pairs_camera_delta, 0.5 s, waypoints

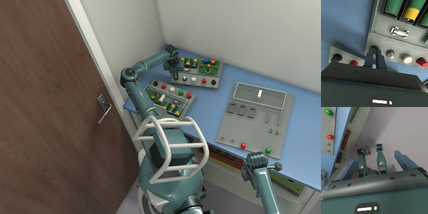R 372 302 1388, 15 53 84, 28 79 -55, 110. L 89 -182 1985, 15 53 84, 96 11 -24, 10. Base. Camera 2477, -15 -53 -84

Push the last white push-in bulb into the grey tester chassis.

R: position x=+0 y=+0 z=+0 | L: position x=+2 y=+7 z=+11 rotation rx=-0.3 ry=+0.0 rz=+0.2 grip=-10 | base forward=+0 left=+0 turn_left=+0.0
